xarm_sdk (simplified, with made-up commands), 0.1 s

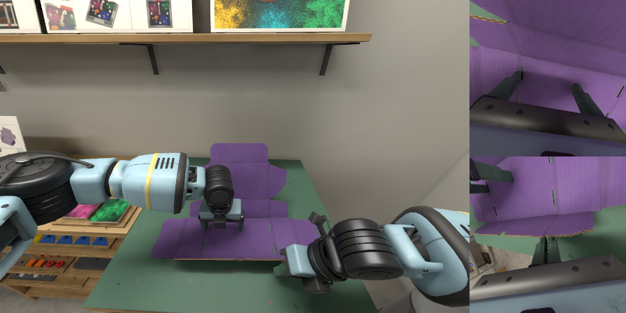R 381 -101 42, 16 45 -88, 12 -89 -43, 3. L 511 53 16, 13 0 -99, 1 -100 0, 100. Base. Head 2 34. Camera 209 2 486, 83 3 -55, 4 -100 0
right.set_servo_cartesian([381.0, -100.9, 42.3, -153.7, -11.4, 2.0])
right.set_gripper_position(25)
left.set_servo_cartesian([511.4, 52.6, 15.8, 180.0, -7.2, 0.8])
left.set_gripper_position(771)
base.move(0.0, 0.0, 0.0)
head.move(2.2, 33.8)

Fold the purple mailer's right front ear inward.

right.set_servo_cartesian([385.7, -131.5, 35.3, -143.5, -9.9, 2.1])
right.set_gripper_position(0)
left.set_servo_cartesian([508.5, 53.7, -3.0, 179.3, -6.5, -0.2])
left.set_gripper_position(773)
base.move(0.1, 0.0, 0.0)
